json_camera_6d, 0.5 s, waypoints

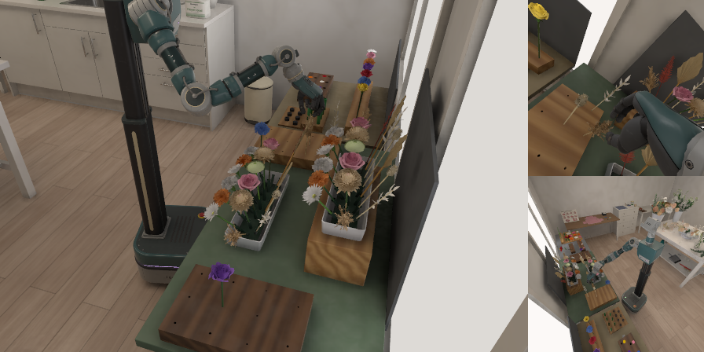R 163 -232 1440, -3 79 61, 96 19 -20, 26, tips 15 27 124, 24 67 125, 6 67 125, -10 40 66, -22 39 60. Base. Camera 893, 3 -81 -59
{"arm": {"position": [0.163, -0.232, 1.440], "rotation": [0.275, -0.580, 0.767, 0.961, 0.193, -0.199], "gripper": 0.026, "thumb": [0.015, 0.027, 0.124], "index": [0.024, 0.067, 0.125], "middle": [0.006, 0.067, 0.125], "ring": [-0.010, 0.040, 0.066], "little": [-0.022, 0.039, 0.060]}, "base": [0.000, 0.000, 0.000]}

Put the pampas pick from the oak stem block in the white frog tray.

{"arm": {"position": [0.165, -0.184, 1.478], "rotation": [0.283, -0.584, 0.761, 0.959, 0.196, -0.206], "gripper": 0.055, "thumb": [0.015, 0.012, 0.124], "index": [0.024, 0.082, 0.125], "middle": [0.006, 0.082, 0.125], "ring": [-0.010, 0.040, 0.066], "little": [-0.021, 0.039, 0.060]}, "base": [0.000, 0.000, 0.000]}
